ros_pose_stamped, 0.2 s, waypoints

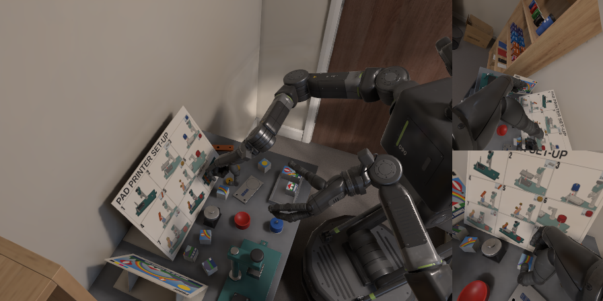R 601 -214 877, 28 38 -88, 81 -59 0, 27, tips 16 17 106, 16 76 107, 6 44 74, -10 40 66, -22 39 60. L 512 48 1199, 65 -72 -23, -65 -69 32, 96, tips 15 12 123, 21 -106 124, 4 -106 125, -13 -107 122, -28 -104 102. Base. Camera 753 460 1903, -16 -61 -77, -96 28 -3
right_pose: {position: {x: 0.6005, y: -0.2139, z: 0.8767}, orientation: {x: -0.866, y: -0.438, z: -0.215, w: 0.109}}
right_gripper: {position: 0.0275}
right_thumb: {thumb_x: 0.0161, thumb_y: 0.0175, thumb_z: 0.1064}
right_index: {index_x: 0.0161, index_y: 0.0763, index_z: 0.1073}
right_middle: {middle_x: 0.0060, middle_y: 0.0436, middle_z: 0.0742}
right_ring: {ring_x: -0.0101, ring_y: 0.0402, ring_z: 0.0659}
right_little: {little_x: -0.0217, little_y: 0.0389, little_z: 0.0596}
left_pose: {position: {x: 0.5124, y: 0.0485, z: 1.1985}, orientation: {x: 0.760, y: -0.195, z: 0.516, w: 0.343}}
left_gripper: {position: 0.0960}
left_thumb: {thumb_x: 0.0150, thumb_y: 0.0120, thumb_z: 0.1231}
left_index: {index_x: 0.0211, index_y: -0.1056, index_z: 0.1242}
left_middle: {middle_x: 0.0039, middle_y: -0.1062, middle_z: 0.1253}
left_ring: {ring_x: -0.0126, ring_y: -0.1069, ring_z: 0.1215}
left_little: {little_x: -0.0282, little_y: -0.1044, little_z: 0.1022}
base: {forward: 0.0000, left: 0.0000, turn_left: 0.000}

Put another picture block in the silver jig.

right_pose: {position: {x: 0.6004, y: -0.2145, z: 0.8742}, orientation: {x: -0.869, y: -0.433, z: -0.215, w: 0.107}}
right_gripper: {position: 0.0277}
right_thumb: {thumb_x: 0.0157, thumb_y: 0.0170, thumb_z: 0.1063}
right_index: {index_x: 0.0160, index_y: 0.0763, index_z: 0.1072}
right_middle: {middle_x: 0.0060, middle_y: 0.0438, middle_z: 0.0744}
right_ring: {ring_x: -0.0101, ring_y: 0.0402, ring_z: 0.0663}
right_little: {little_x: -0.0214, little_y: 0.0389, little_z: 0.0600}
left_pose: {position: {x: 0.5125, y: 0.0487, z: 1.1985}, orientation: {x: 0.760, y: -0.195, z: 0.516, w: 0.343}}
